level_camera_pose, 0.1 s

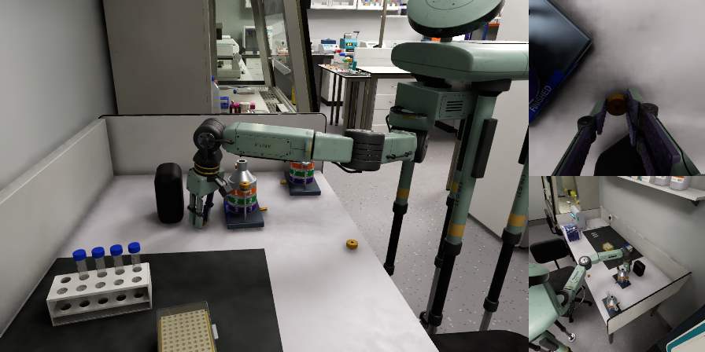R -165 488 895, -16 98 13, -61 0 -79, 26. Base. Camera 1312, 0 38 93, 100 -1 0
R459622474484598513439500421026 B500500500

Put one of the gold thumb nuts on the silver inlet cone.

R459617474484598513437500423017
